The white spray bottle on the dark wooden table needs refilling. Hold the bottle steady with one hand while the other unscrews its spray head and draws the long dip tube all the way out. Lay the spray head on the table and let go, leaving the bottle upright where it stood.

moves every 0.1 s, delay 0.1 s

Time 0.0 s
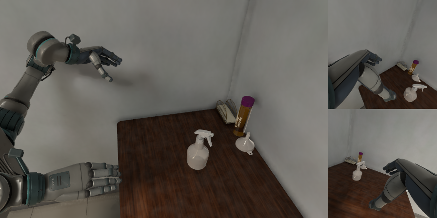C538 R457619329529584546592463510093t515490622i521603619m504605623r487605619l472601598e392595222 L459590419570571495484508402093t515510622i521397619m504395623r487394619l472398598e373601456

hold
Lt500502500i500498499m500499500
Lt500509498i500490495m500494497r500497499l500499500
Lt498518493i500480488m500485491r500491495l499494496
Lt500522487i500476483m500479486r500480487l499489492
Lt502518485i500484486m500481485r500481485l498484485
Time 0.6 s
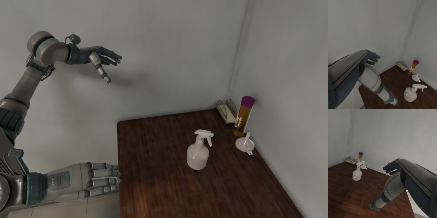C538 R457619329529584546592463510093t515490622i521603619m504605623r487605619l472601598e392595222 L459590419570571495484508402093t514531613i521374606m504377612r487380611l471390593e373601456

Lt500509491i500492491m500490491r500486488l498485485
Lt500503495i500497495m500494493r500495494
Lt499501498i500499498r500495495
Ll499497495
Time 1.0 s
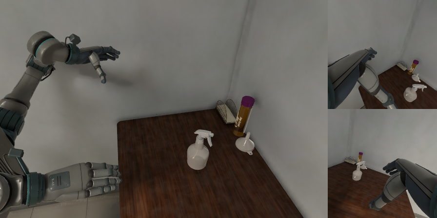C538 R457619329529584546592463510093t515490622i521603619m504605623r487605619l472601598e392595222 L459590419570571495484508402093t515537605i521369599m504368603r487369601l469378580e373601456

L502505500
L506513501
L511524501
L515535502499500499500
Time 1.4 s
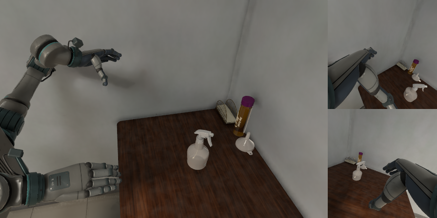C538 R457619329529584546592463510093t515490622i521603619m504605623r487605619l472601598e392595222 L461595419570572495484508402093t515537605i521369599m504368603r487368599l468376576e374603457

L519543502499501498500
L521548502
L522549502499501498500
L523551502
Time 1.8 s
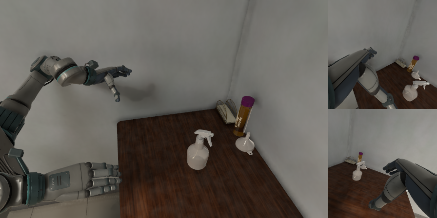C538 R457619329529584546592463510093t515490622i521603619m504605623r487605619l472601598e392595222 L470615420571570493483507402093t515537605i521369599m504368603r487368599l468376576e374610458

L523551502498501498500
L523551502498501498500
L523549502499501497500
L524550502499501497500
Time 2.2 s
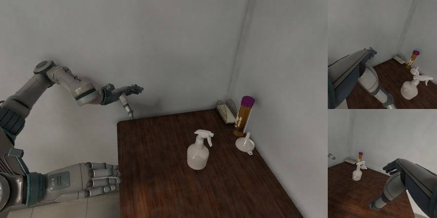C538 R457619329529584546592463510093t515490622i521603619m504605623r487605619l472601598e392595222 L480637421573567490482506402093t515537605i521369599m504368603r487368599l468376576e377615459

L524549502498502497500
L525549501498502497500e515509498
L526549501498501497500
L526548500498501497500
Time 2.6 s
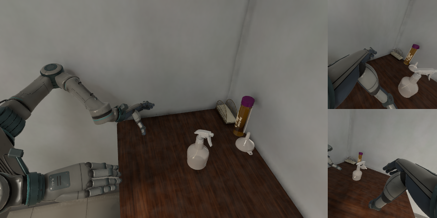C538 R457619329529584546592463510093t515490622i521603619m504605623r487605619l472601598e392595222 L491659421576564486480503402093t515537605i521369599m504368603r487368599l468376576e384618457

L527547500498502496500
L528546500497502496500
L528543499497502496500
L526535498498501497500
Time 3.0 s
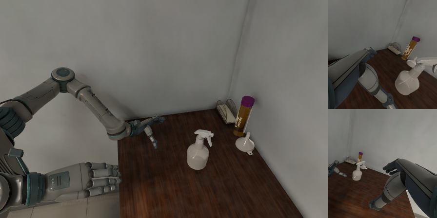C538 R457619329529584546592463510093t515490622i521603619m504605623r487605619l472601598e392595222 L502679420578559482477500403093t515537605i521369599m504368603r487368599l468376576e395622453

L523526498499501498500
Re500500500 L518517498e517510490
L511510498
L505503499
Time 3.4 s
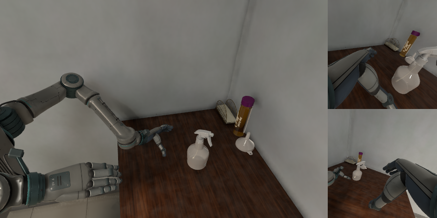C538 R457619329529584546592463510093t515490622i521603619m504605623r487605619l472601598e392595222 L510688419579558480476500403093t515537605i521369599m504368603r487368599l468376576e402626449

hold
L500499500
hold
L504502499
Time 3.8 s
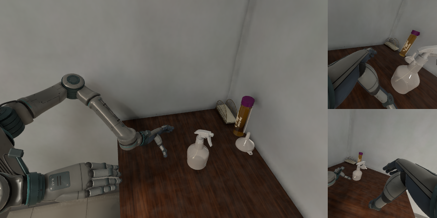C538 R457619329529584546592463510093t515490622i521603619m504605623r487605619l472601598e392595222 L510688419579558480476500403093t515537605i521369599m504368603r487368599l468376576e403626449

L511505498
L521509496
L530512494
L537513492
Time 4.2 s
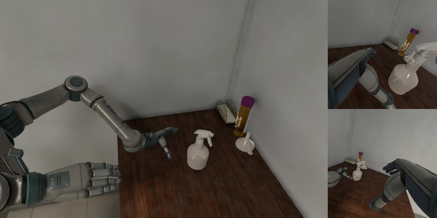C538 R457619329529584546592463510093t515490622i521603619m504605623r487605619l472601598e392595222 L519691417579558480476500403093t515537605i521369599m504368603r487368599l468376576e410628443

L539511491t500499501i500503502m500501502r500501501l500501502
L537509491t500496503i500507506m500505505r500505505l501504505
L535507492t500494504i500507506m500506506r500506505l502505506
L530504493t500492508m500508507r500510509l503508509e517514475
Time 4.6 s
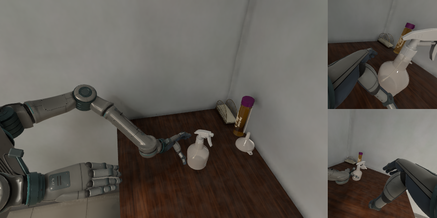C538 R457619329529584546592463510093t515490622i521603619m504605623r487605619l472601598e392595222 L537696413579558480476500403093t515533608i521376605m504373608r487373604l469380582e421632431

L524503495t500495505i500506505m500506505r500506505l502506507e514512478
L519503496t500492506i500510508m500511508r500510508l502506506
L514500497t500494503i500505504m500505504r500505504l501503503
L508500498i500505504m500505504r500505504
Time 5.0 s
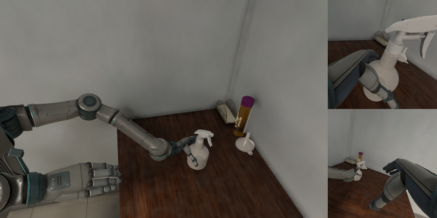C538 R457619329529584546592463510093t515490622i521603619m504605623r487605619l472601598e392595222 L544697411579558480476500403093t515525615i521384611m504382615r487382612l472387589e425636423

Lm500502502l500501501
Lt500499500l500501502
Lt500498501i500504502m500503501r500506504l500507506
Lt500484506i500511504m500507502r500507504l500508506
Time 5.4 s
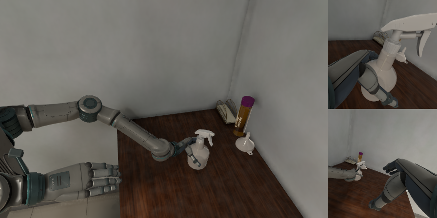C538 R457619329529584546592463510093t515490622i521603619m504605623r487605619l472601598e392595222 L544697411579558480476500403093t515522616i521387613m504385617r488385615l472389592e426636422

L500500500t500496501i500506503m500506503r500507504l500505504
Lt500499500i500503502r500508503l500505503
Lt500502499i500500501m500502502l500504503
Lt500499501i500502502m500503503r500505501l500504503
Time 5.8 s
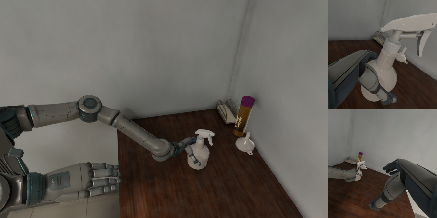C538 R457619329529584546592463510093t515490622i521603619m504605623r487605619l472601598e392595222 L544697411579558480476500403093t515516619i521393617m504391620r488395619l472397597e426636422

Lt500496502i500503502m500504502r500506500
Lt500496502i500505502m500505502l500503502
Lt500495502i500505502m500505501r500505500
Lt500496501r500505500l500503502
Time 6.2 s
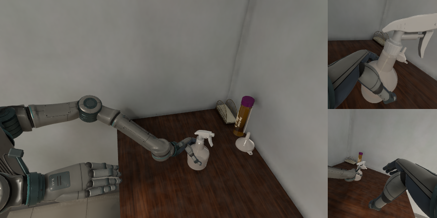C538 R457619329529584546592463510093t515490622i521603619m504605623r487605619l472601598e392595222 L544697411579558480476500403093t515512621i521398619m504396623r488401619l472401600e426636422

Lt500501500m500505500r500501500l500503502
Li500498499m500505500l500504502
Lm500505500l500504502
Lm500505500l501504502
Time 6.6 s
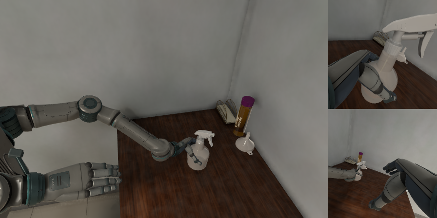C538 R457619329529584546592463510093t515490622i521603619m504605623r487605619l472601598e392595222 L544697411579558480476500403093t515513621i521397619m504402623r487402619l472405602e426636422

Lm500505500l501504502
Lt500488502i500505501m500502500r500502501l500499499
Lt501469503i500514503m500506500r500505501
Lt502454500i499521504m500512500r500506501
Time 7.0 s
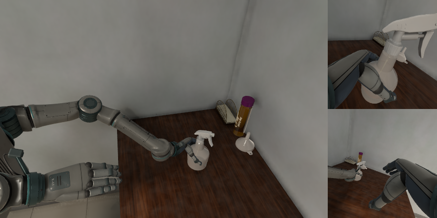C538 R457619329529584546592463510093t515490622i521603619m504605623r487605619l472601598e392595222 L544697411579558480476500403092t515508622i521401620m504402623r487402619l472406602e426636422

Lt501454498i499520503m500516500r500508501
Lt500455497i499523503m501519499r501508501l500501501
Lr501509501
Lr501509501
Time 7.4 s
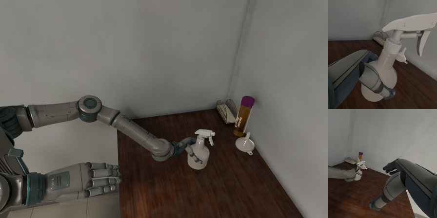C538 R457619329529584546592463510093t515490622i521603619m504605623r487605619l472601598e392595222 L544697411579558480476500403085t516503623i521403621m504404623r488404620l472406602e426636422

Lt499458497
R501500501500501500500t500507500i500494502m500493500r500493500l500495503 L500499500
R504502503502507502500t500512500i500489503m500488500r500488500l500492504e508492507 L500493500
R506504506505514504500t500511500i500489503m500488500r500489500l500491504e514486513 L498487499
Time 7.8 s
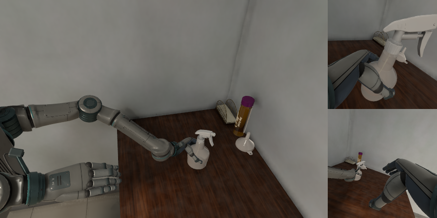C538 R458619330530584545593464506087t515497622i521598621m504599623r488599620l472597601e394593223 L544696411579558480476500403083t515503623i521404621m504405623r488405620l472407603e426636422

R508506509508523505500t500511500i500490502m500488500r500490500l501492504e519473525 L493483494500502500500
R509506511510530507500t500511500i500490501m500488500r500489500l501494502e521460538 L486483487500504500500
R510506513511534508500t500510500i500492501m500488500r500490500l500494502 L479485479500508499500t500458493i499523502m501523498r501509501l500506502
R510507513512537509500t500507500i500494500m500495500r500491500l500492502 L472490472500512500500
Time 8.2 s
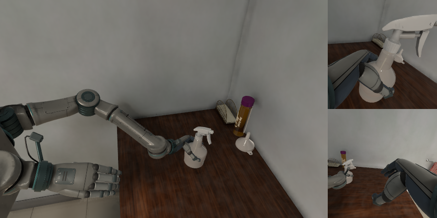C538 R462621334540581543590475463059t515510622i521585623m504583623r488585620l472588604e402579238 L539688405578557475470500405078t515499623i522407622m504406623r487405620l472408603e422630429

R510507511512538509500t500506500i500495500m500496500r500496500l500495502 L468496469500514500500
R510506510512538508500i500497500r500497500l500496501 L467497466500514500500t500455493i498519501m501520498l500497499e485496519
R509506509513538508500t500499500i500497500l500501500 L466498464500513500500e485498517
R509506509513539509500t500500499l500498500 L464499463500513500500
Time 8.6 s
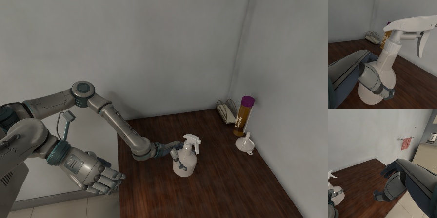C538 R467624337551580532556497417050t515515622i521580623m504580623r488580620l472582606e410568262 L524687391572557461452500412079t515502622i522409622m503407623r487406620l472408603e416627437

R508505509513538509500t500501500m500498500 L464500463500513500500i498518501l501501500
R508505508512537509500t501513498i500493500m500495499 L465500464500512500500
R509506507513538509500t500504500i500497500m500498500 L465500464500512500500
R509506507513538509500t500498500i500502500m500502500l501498501 L465500463500513501500l500498499
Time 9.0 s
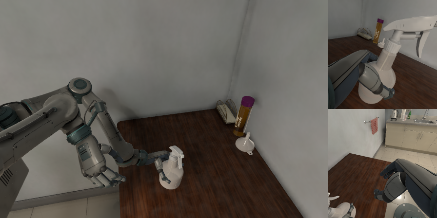C538 R470626341554583516501519402038t516522621i521575623m504576623r488580620l472581606e417569280 L508686375564557448437501422079t515501622i522408622m503406623r487405620l472409603e412626441

R508506506513537509500i500504500 L465501464500513501500e494503505
R508505506513537509500m500502500 L466501465500513500500t499456493i497519501m502522497l499491496
R508506506513538509500l500502500 L467501465499514500500
R508507505512537508500 L469501468499514500500
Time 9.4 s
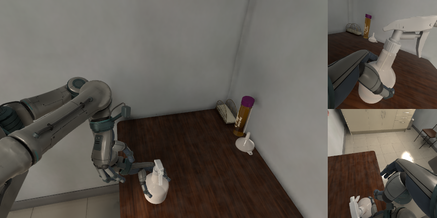C538 R473629343547588503445533423047t515516622i521579623m504579623r488580620l473579607e424576290 L492687359552557437423500436078t515500622i522408622m503406623r487406620l471401600e410627443

R508507504512537508500 L473501472500513500500
R507507504513537509500 L477501476500512500500i498520501r502509501l500501501
R507508504513536508500 L484501482500511500500
R506509503512534507500 L489501488500509501500
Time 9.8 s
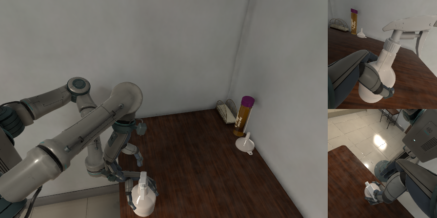C538 R476632345535594496410533471047t515516622i521579623m504579623r488580620l473581607e431586291 L482687349540557429413500451077t515500622i522408622m503407623r487406620l471401600e410627443

R505509502510529507500 L493500492500506500500t498457493l501502501
R503508501508523505500 L495499495500503500500
R502508501506515503500e505510489 L497500498
R501507501504508502500e502506492 Li498519501m503522498l500502501
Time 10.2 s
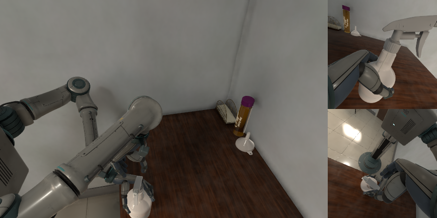C538 R477636346526597497404526508047t515516622i521579623m504579623r488580620l473581607e435593286 L479687346536557426410500456077t515500622i522408622m503407623r487406620l472402601e410627443

R500504500
hold
R500500500 L500500500
hold
R500501500t500502500i500499500m500499500r500499500l500499500 Li497519501l500501501
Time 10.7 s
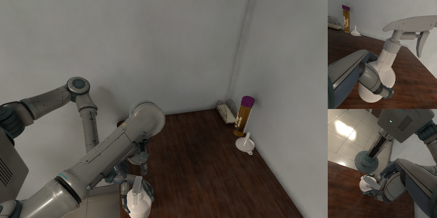C538 R477637346525597498404525511047t515516622i521579623m504579623r488580620l473581607e436594285 L479687346536557426410500456077t514500622i522408622m504407623r487406620l472404601e410627443

R501506500t500501500
R503513500
R504521501500499500500 Lt500457493l500502501
R503526501500498500500t500499500r500497500l500497501
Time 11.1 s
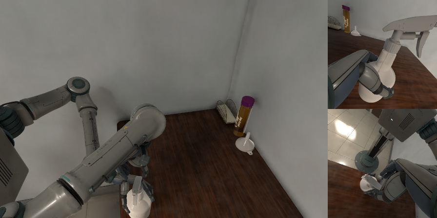C538 R478642346525597498404525510046t515517622i521578623m504578623r488579620l473580607e437596285 L479687346536557426410500456077t514500622i522408622m504407623r487406620l472405602e410627443

R502526501t501511498i500494499m500497499
R500522500t500504500i500495500m500495500r500494500l500493501 Li497518501l500502501
R500516500t499503500i500495500r500494500
R500510500t499501501i500497500m500496500r500494499
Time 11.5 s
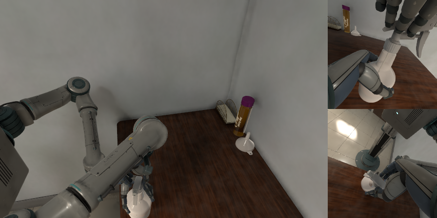C538 R479652347525597498404525509036t515522621i521573623m504574623r488573620l473574608e439601284 L479687346536557426410500456077t514500622i522408622m504407623r487406620l472408603e410627443

Ri500495500m500495500r500493500l500494500 Ll500502501
Rt500503500m500495500r500494500
R500500500t500504500i500496500m500496500r500495500l500495500
Rt500504500i500496500m500495500r500494500l500495500
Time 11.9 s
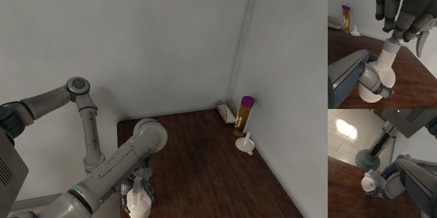C538 R479653347525597498404525509028t515525622i521568623m504568623r488565620l472568608e439602284 L479687346536557426410500456077t515500622i522408622m504407623r487406620l472409603e410627443

Rt500504500i500496500m500495500r500494500l500495500
Rt500504500i500496500m500496500r500499500l500495500 Lr502510501l500502501
R500500500t500504500i500495499m500495500l500495500
Rt500499500i500495499m500498500l500495500
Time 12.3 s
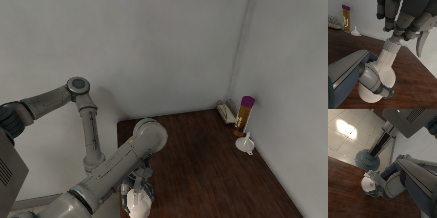C538 R478653347525597498404525509019t515529622i521563623m504564623r488563620l472561608e439602284 L479687346536558426410500456077t515500622i522408622m504407623r488406620l472409604e410627443

Rt500499500i500499500m500501500l500495500
Rt502518494i500494499m500496498r500497499l501500500
Rt504533485i499485495m500491496r500495498l500502500
R500500500500499500500t506540478i499477492m501487494r500494498
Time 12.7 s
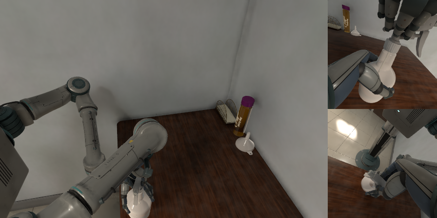C538 R478653347525597498404525509015t515532621i521561622m504563623r487562619l472560608e439602284 L479687346536558426410500456077t515500622i522408622m504407623r488406620l472410604e410627443

R500500500500494499500t505538479m501486495r501494498
R501500499500488499500m501486495l500499500 Li496518501l501502501
R502499499501481499500t503538478m500488495
R503499499501474499500t502540477r500498500
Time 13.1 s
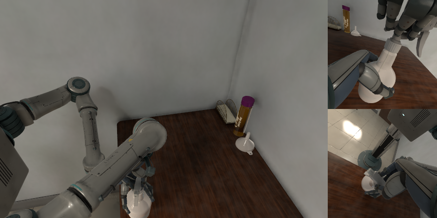C538 R479653347526596504404526493014t520531622i529559622m505560622r488558618l472559608e438600285 L479687346536558427410500456077t517500623i521408622m504407623r488407620l472410604e410627443

R504499499501466499500t500540477i491479492m500491496r500499500
R505500499501462499500t497540477m500495498r500499500 Lt496457493i497518501l500502501
R506499500502459498500
R506499500502457497500 Lt493458493m503523498
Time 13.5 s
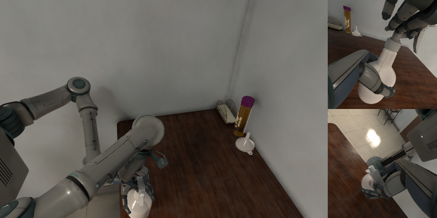C538 R480653347521596520420528447013t522531622i530560622m505558621r488556618l472559608e437596289 L479687346537558427411500455077t518499623i520408622m503407623r488407620l472411604e410626443

R505499502501456497500t497540477i490477491r500499500
R506499502501457497500
R505499503502458498500t499539477i492476490m500492497r500496499 Lt492458492i498518501l502502501
R505499504502458498500 L499500499500501499500
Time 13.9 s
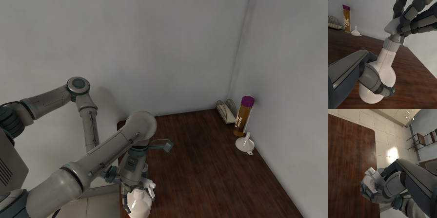C538 R482653348506594532467532411014t519533621i522562623m504561622r488558618l472559608e435592289 L479687346536557426410499456077t517499623i520408622m504407623r488407620l472411604e410627443

R504499505502458497500
R503499506502458497500t500537479i500475491m501490497r501496499
R501498506503458498500
R501498506503458498500 Lt492458492
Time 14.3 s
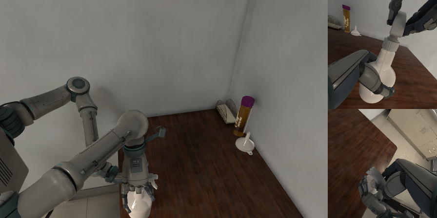C538 R482653350487593533525535410014t518533621i523562623m503561622r488557619l472559608e434590286 L480687346536557426410499456077t517499623i521408622m504407623r488407620l472411604e409627444

R500499506503458498500
R500499506503459498500t499537478i496475490r500494498
R499498506503458498500
R498498506504458498500
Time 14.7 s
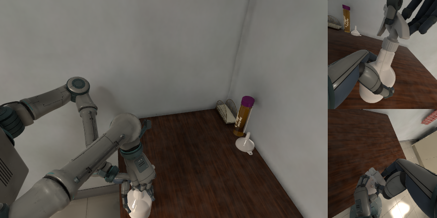C538 R481653352471593522573537443014t517532621i523561623m504561622r488557619l472559608e433590280 L479687346536557426410500456076t516499622i521408622m504407623r488406620l472411604e409627444

R497498506504458499500 Lt492458492
R496498505503459499500
R496499504503460499500
R495499503504461499500
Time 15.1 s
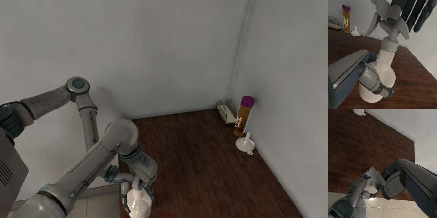C538 R479652353463593505593537497014t517532621i523561623m504561622r488557619l472559608e434592273 L479687346536557426410500456076t514499622i521408622m504407623r488406620l472411604e409627444

R495498502504465499500
R496498501503470499500t499537479m501491496r501493497
R497499501502478500500
R498499502501487500500
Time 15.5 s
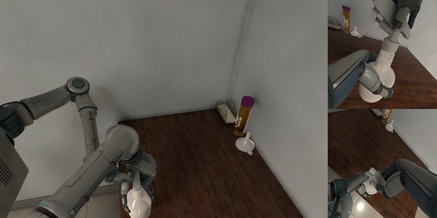C538 R478652352465593492585535539014t517532621i523561623m504561622r488557619l472559608e434595269 L479687346536557426410500456076t514499622i521408622m504407623r488406620l472410604e409627444

R499499502501493500500
R499499501
hold
R499499500501501501500 Lt495458493
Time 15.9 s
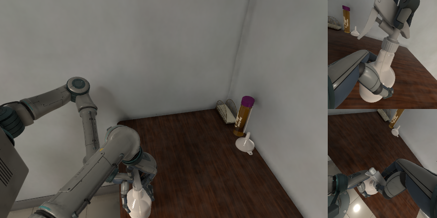C538 R478652353466594490582535545014t517532621i523561623m504561622r488557619l472559608e435596268 L479687346536557426410500456076t513499622i521408622m504407623r488406620l472410604e409627444

R500499501t499527488i498482494m501494498r501495498
Rt499508498i499495499m500498500r500499500
Rt500499500i500501500m500501500r500501500l500501500
Rt500497499i500503500m500504500r500504500l500504500
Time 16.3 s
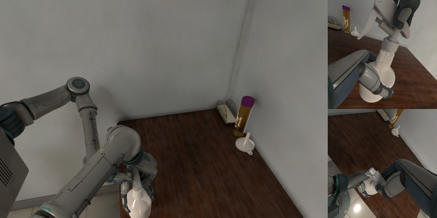C538 R478652353466593490582535545017t517530622i523563623m503561622r488558619l472559608e435596268 L479687346536557426410500456077t513499622i521409622m504407623r488406620l472410604e409627444

Rt500495499i501506500m500506500r500507500l502503500 Lt496458493i499517501r501509501
Rt499494499i499508500m500508500r500510500l500509500
Rt499497500i499504500m500504500l500507500 L500500500
Ri498500500l500506500 Lt498458493
